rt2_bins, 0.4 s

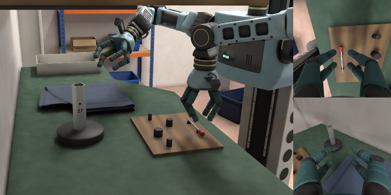R 527 -191 173, 81 37 -45, 41 -91 -1, 47, tips 19 -32 132, 19 31 131, -19 31 131, -19 -31 131. L 395 132 75, 0 0 -100, 94 -35 0, 26, tips 19 21 131, 19 -21 131, -19 -21 131, -19 21 131. Camera 1014 790 436, -52 -79 -33, -84 54 3

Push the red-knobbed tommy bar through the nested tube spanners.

0 128 128 128 128 128 128 145 128 128 128 128 128 128 128 128 128 128 128 128 126 125 116 128 127 138 196 128 128 128 128 128 128 128 128 128 128 128 128
